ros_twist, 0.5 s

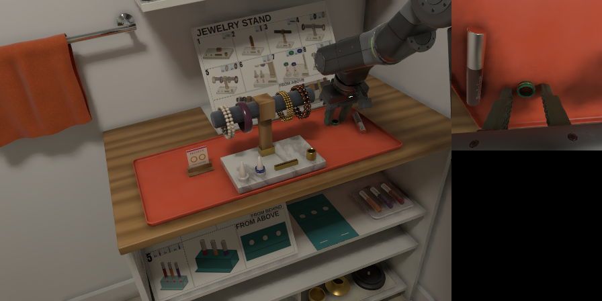R 622 215 21, 30 15 -94, -45 89 0, 36. Base. Camera -316 320 569, 81 18 -56, 15 -98 -11

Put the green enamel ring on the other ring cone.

twist: {linear: {x: 0.001, y: -0.001, z: 0.000}, angular: {x: 0.00, y: 0.00, z: 0.00}}
gripper: {position: 0.012}
cmd_vel: {linear: {x: 0.000, y: 0.000}, angular: {z: 0.000}}
